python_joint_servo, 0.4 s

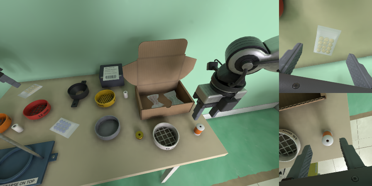R joints 123 53 -126 127 -80 71 54, 349 -208 101, 0 0 -100, 20 -98 0, 52. L joints 105 66 -118 50 114 -70 -41, 504 578 97, 26 -9 -96, 34 94 0, 82. Torso joints 351. Base. Head 1 45. Camera 121 2 427, 70 1 -71, 2 -100 0
right.servo_j([2.138, 0.922, -2.206, 2.210, -1.396, 1.248, 0.950])
right.gripper.move(0.052)
left.servo_j([1.830, 1.155, -2.068, 0.876, 1.997, -1.221, -0.712])
left.gripper.move(0.082)
torso.move(0.351)
base.move(0.000, 0.000, 0.000)
head.move(0.021, 0.789)

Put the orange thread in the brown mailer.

right.servo_j([2.031, 0.952, -2.182, 2.237, -1.502, 1.236, 0.990])
left.servo_j([1.832, 1.156, -2.069, 0.878, 1.995, -1.221, -0.709])
head.move(0.023, 0.788)
